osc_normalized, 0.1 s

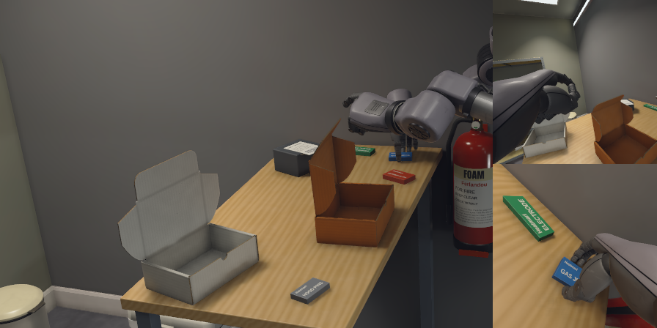R 371 -578 866, 0 0 -100, -1 -100 0, 51, tips 15 14 124, 23 80 125, 5 80 125, -14 80 122, -35 82 111. L 400 173 1202, 26 -69 -68, -78 26 -57, 0, tips 32 -78 94, 27 -111 121, 5 -40 64, -11 -37 59, -27 -36 54. Base. Camera 269 1634 1665, 25 -91 -34, -97 -23 -11

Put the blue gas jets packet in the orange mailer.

[0.000, 0.000, 0.000, 0.000, 0.000, 0.000, 0.10, 0.000, 0.007, 0.000, -0.001, -0.011, 0.000, 0.000, -0.010, 0.000, 0.001, -0.010, 0.000, -0.004, 0.023, -0.002, 0.000, 0.000, 0.000, 0.000, 0.000, 0.000, 1.00, 0.000, 0.000, 0.000, 0.000, 0.000, 0.000, 0.000, 0.000, 0.000, 0.000, 0.000, 0.000, 0.000, 0.000, 0.000, 0.000, 0.000, 0.000]
